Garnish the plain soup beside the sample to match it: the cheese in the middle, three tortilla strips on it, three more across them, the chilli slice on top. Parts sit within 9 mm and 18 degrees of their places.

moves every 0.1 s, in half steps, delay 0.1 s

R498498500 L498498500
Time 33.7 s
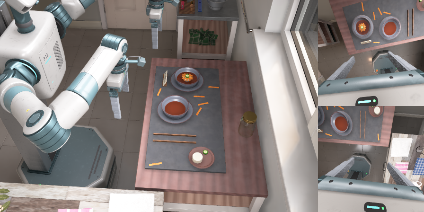C547 R462727466500600500485500401128e420673393 L497732573500600500485500401128e463678650

B504500500
B515500500
B529500500
B538500500
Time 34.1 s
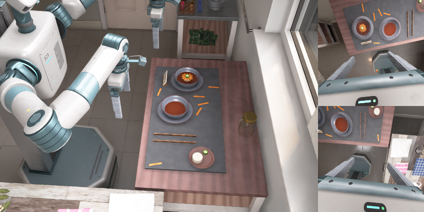C547 R465726465500600500485500401128e422673393 L499731573500600500485500401128e465678650

B538500500
B530500500
B515500500
hold
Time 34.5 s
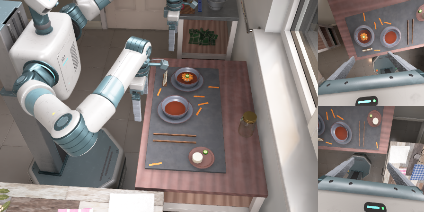C547 R482728463499600500485500401128e437673391 L516733570499600500485500401128e480678647

hold
hold
hold
hold
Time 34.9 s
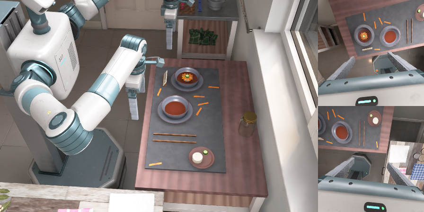C547 R479726463500600500485500401128e437673391 L513732571500600500485500401128e480678648

hold
hold
hold
hold
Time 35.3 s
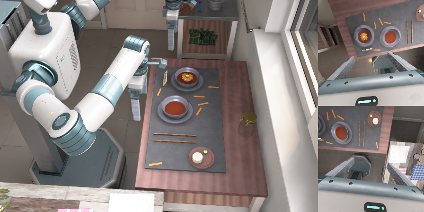C547 R480727463500600500485500401128e438673391 L514732571500600500485500401128e480678647

hold
hold
R506506500500500500460
R516516497500500500460
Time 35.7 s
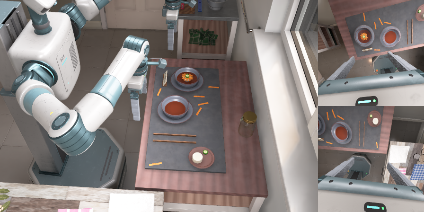C547 R480727463500600500485500401126e438673391 L514732571500600500485500401128e480678647

R536538495500500500460
R556558492500500498467
R573578488
R587590485e541550513
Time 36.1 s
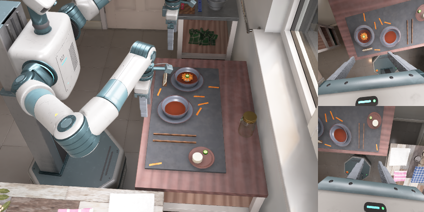C547 R487734462500600500485500401055e440677391 L514732571500600500485500401128e480678647

R593598485e546552519
R595602485e546556521
R593604487e548560524
R595604487e548558528
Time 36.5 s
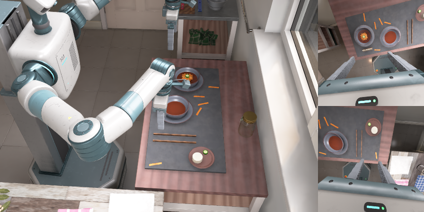C547 R502750460499600500485500401055e447685394 L514732571500600500485500401128e480678647

R593602485
R593604485
R593606485500500498500
R591606485
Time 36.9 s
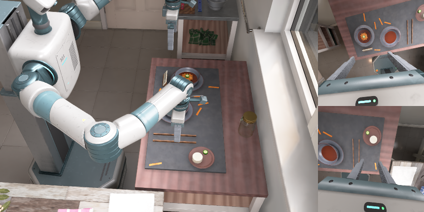C547 R518768457499600500485500401055e455695398 L514732571500600500485500401128e480678647

R589606487
R581602488
R567590489
R550574492
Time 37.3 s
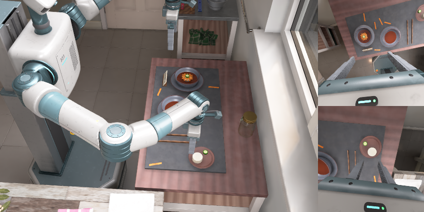C547 R533786455499600500485500401055e463706406 L514732571500600500485500401128e480678647

R530550496
R516530499
R506514500
hold
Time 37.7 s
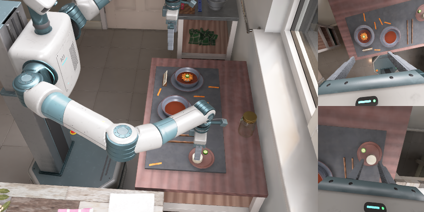C547 R538795454500600500485500401055e466712410 L514732571500600500485500401128e480678647

hold
R498500500
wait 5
R496496500
hold
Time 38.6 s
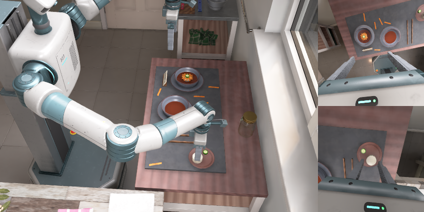C547 R539796454500600500485500401055e466713410 L514732571500600500485500401128e480678647

hold
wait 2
R498504498
R498512498
R496526498
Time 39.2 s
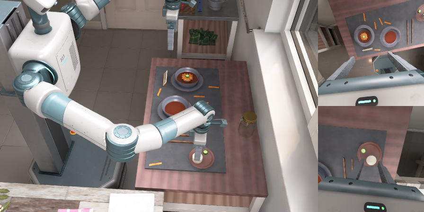C547 R538796454500600500485500401055e466713410 L514732571500600500485500401128e480678647

R496536498e502516506
R498534498
R498524498
hold
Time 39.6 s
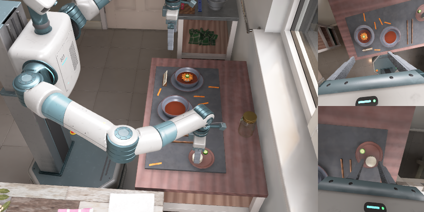C547 R538801454500600500485500401055e467715411 L514732571500600500485500401128e480678647

hold
hold
R498498500500500500497
R498498500500500500496
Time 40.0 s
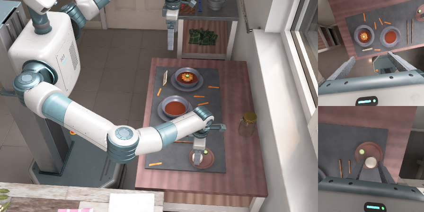C547 R538803454500600500485500401055e467716411 L514732571500600500485500401128e480678648

R498498500500500500497
hold
R498498500500500500497
hold
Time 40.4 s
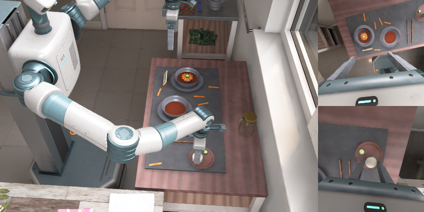C547 R538803454500600500485500401049e467716411 L514732571500600500485500401128e480678648

R498498500500500500497
hold
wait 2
R498486500
R496472502
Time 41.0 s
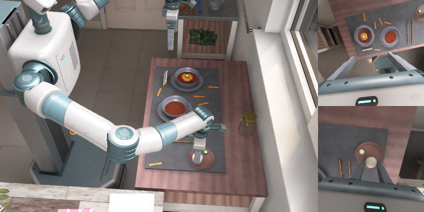C547 R538803454500600500485500401044e467716411 L514732571500600500485500401128e480678647

R493446517
R489428535
R481418566
R471424594
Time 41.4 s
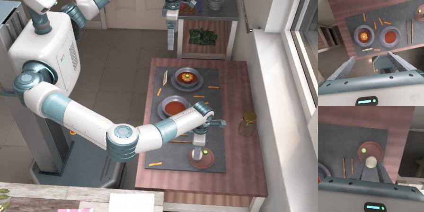C547 R538796456500600500485500401044e467712411 L514732571500600500485500401128e480678648

R465436617
R462452627
R460464631e535476564
R458476634
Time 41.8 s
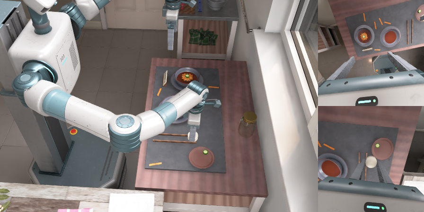C547 R533785473500600500485500401044e470706416 L514732571500600500485500401128e480678647

R458486636
R456496638
R458508636
R458520634
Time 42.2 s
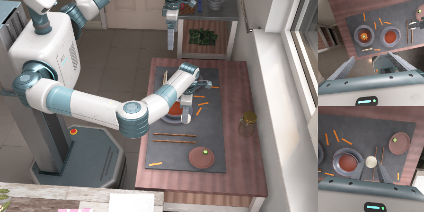C547 R526782496500600500485500401044e476703428 L514732571500600500485500401128e480678647

R459536625
R463548615
R471558588
R480560560e514536553
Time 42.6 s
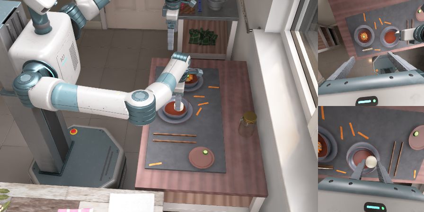C547 R520787518500600499485499401044e482706443 L514732571500600500485500401128e480678647

R490548531
R495532512
R496516502
R498506500
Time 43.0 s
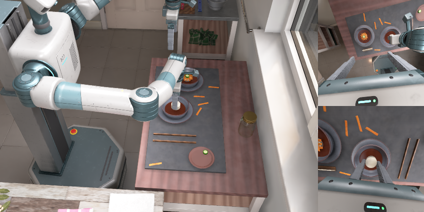C547 R517796526500600500485500401044e483711450 L514732571500600500485500401128e480678647

hold
hold
R498498498
hold
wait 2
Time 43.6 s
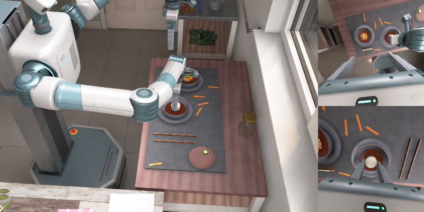C547 R517797526500600500485500401044e483712450 L514732571500600500485500401128e480678647

R496506498
R496514498
R496518496
R496516496
R496510498
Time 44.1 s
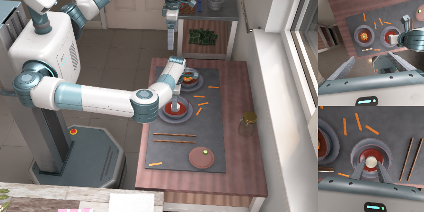C547 R517800526500600500485500401044e483713450 L514732571500600500485500401128e480678647

R496506498
R498502498
R498502498500500500508
hold
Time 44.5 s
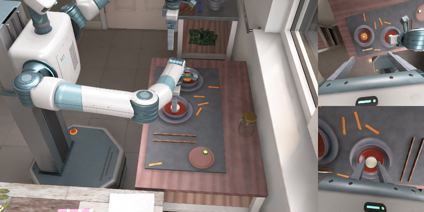C547 R517801526500600500485500401044e483714450 L514732571500600500485500401128e480678647

hold
hold
hold
hold
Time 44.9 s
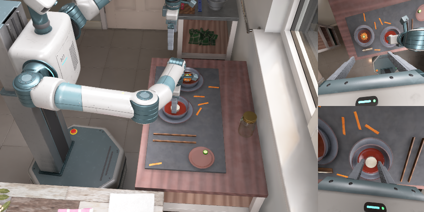C547 R517801526500600500485500401052e483714450 L514732571500600500485500401128e480678647

R498496498 L498498498500500500460
R498486498 L504506496500502500460
R498472496500502498512 L509518491500504500460
R492454481500506498500 L521536484500514500476
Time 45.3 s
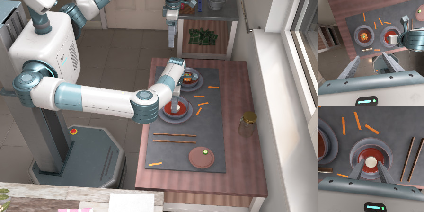C547 R517800526500600500485500401052e483714450 L515733571500600500484500401084e480678647

R487444461500514500500 L531550480500524498500
R479444435500526500500 L534558477500536498500
R474454420500536500500 L538560475500542498500
R469466406500544500500 L536560475500548500500
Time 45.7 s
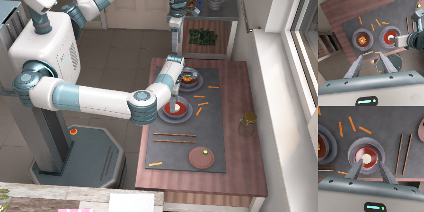C547 R515792519501600500476500403064e482709444 L520741568500600500470500405064e484682645

R468476400500546502500 L536562475500548500500
R466482396500548502500 L538562477500550498500
R466488396500548502500e457486409 L538562475500550498500e526534468
R466492396500550500500 L538562477500550498500
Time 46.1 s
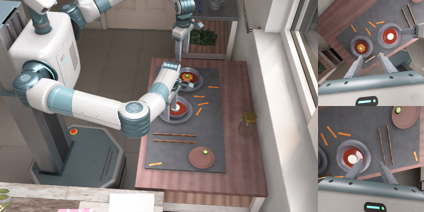C547 R510788503500600500451500413064e476705428 L527752564500600500445500417064e488689640

R466496396500550500500 L536562477500548498500
R466498396500550500500 L536562477500548498500
R466502396500548502500 L536562477500548498500
R466504396500548502500 L536562477500550500500
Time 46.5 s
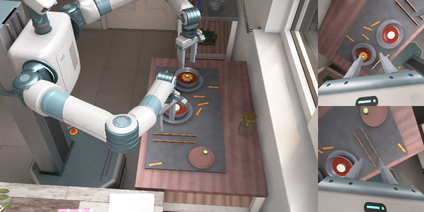C547 R504787485501600500427501431064e467704413 L533763560500600500423500436064e492695635

R466506396498548500500 L536562477500550500500
R466508396498548500500e436502429 L535564479500550500500
R466512398498548500500e432504429 L535564479500548498500e519536460
R466516400500548500500e431508433 L535564479500548498500
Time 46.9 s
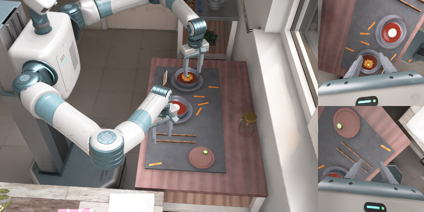C547 R499789468500600500411500454064e457704398 L540774556499600500408499461064e495702630

R469520404500546500500e431514437 L535564479500548498500
R471524414500536500500e438516447 L533564481500548498500
R477526430500524500500 L531566482500546498500
R482524453500512500500 L527564484500538498500
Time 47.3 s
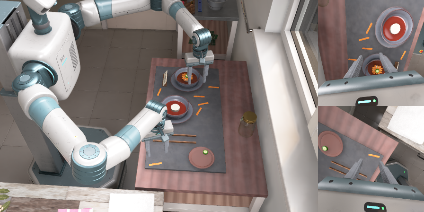C547 R494793452500600500403501477064e444706387 L546785553499600500401499488064e498707623

R490520475 L523560486500530498500
R495512490498502500500 L517546493
L510530495
L504514500
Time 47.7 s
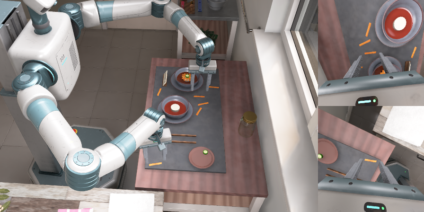C547 R493796447500600500402500481064e440708383 L550795550500600500400500504064e500714618

hold
L498502502
hold
hold
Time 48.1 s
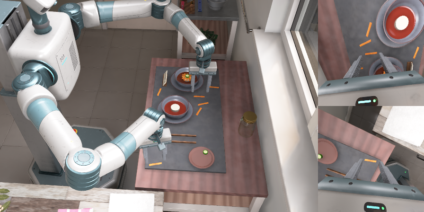C547 R493796447500600500402500481064e440708384 L550796550500600500400500505064e500715618

hold
L498498500500502500500
hold
hold
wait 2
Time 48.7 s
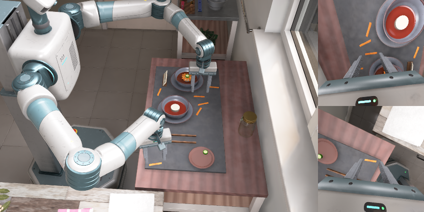C547 R493796447500600500402500481064e440708384 L550796550500600500400500505064e500715618

hold
L496496502
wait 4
L498504502
L498514504
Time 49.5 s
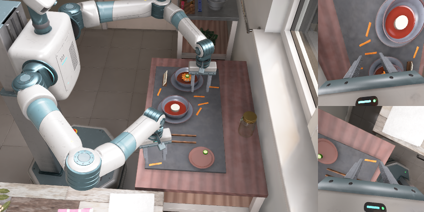C547 R493796447500600500402500481064e440708384 L550796550500600500400500505064e500715618

L498532506
L498546506
L498548504
L498544502
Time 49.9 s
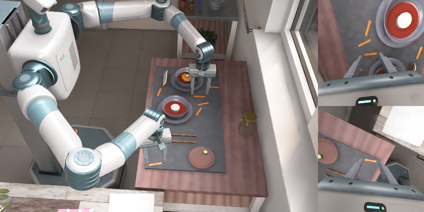C547 R493796447500600500402500481064e440708384 L550802551500600500400500505064e500717618

L498532500
L498520500
L498510502
hold
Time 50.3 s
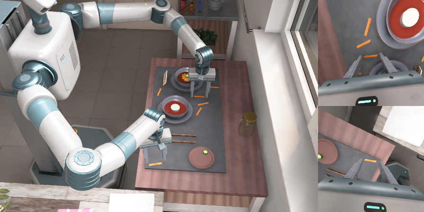C547 R493796447500600500402500481064e440708384 L550807551500600500400500505064e499721617

hold
L498500502500500500497
L498498502
L498498502500500500497
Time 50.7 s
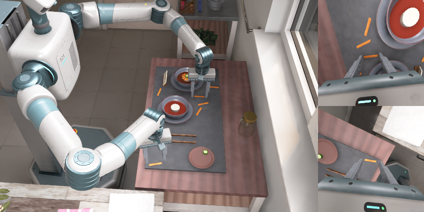C547 R493796447500600500402500481064e440708384 L550807551500600500400500505061e499722617

hold
L498498502500500500497
hold
L498498502500500500497
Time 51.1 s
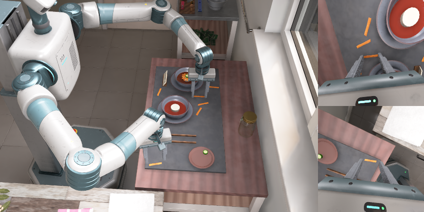C547 R493796447500600500402500481064e440708384 L550807551500600500400500505056e499722618

hold
hold
L498498500
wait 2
L498488500
L498474500498498500500e502484500
L496458498498490500500
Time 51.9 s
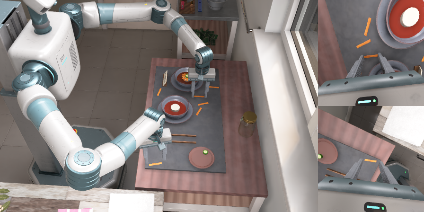C547 R493796447500600500402500481064e440708384 L550807551500600500400500505054e499721618

R498498500 L492448497500480500500
L485446491500468500500
L481450487500460500500
L477456484500454500500
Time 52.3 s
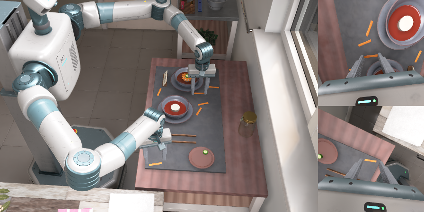C547 R493796447500600500402500481064e440709384 L549800550500600500400500496054e499717619

L473460482500452500500
L468464478500452500500
L464468475500452500500e503480492
L462474473500452502500
